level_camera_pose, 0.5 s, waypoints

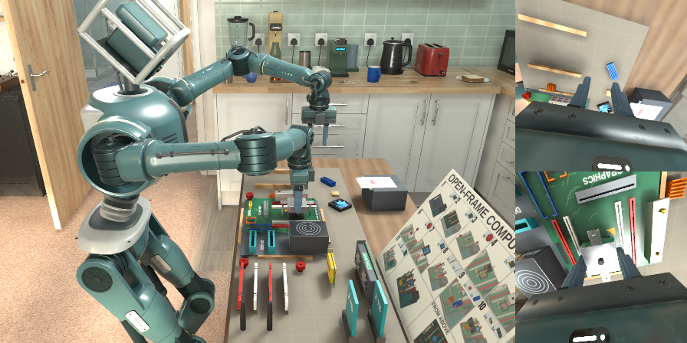R 116 609 1086, 0 100 0, 2 0 100, 53. L 202 516 1345, 1 100 0, 100 -1 -2, 38. Base. Camera 683, 0 42 91, 100 0 0
R529652521500600500502500600053 L551629586501600500600499498038 B500500500

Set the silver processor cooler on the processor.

R529655521501600500502500600043
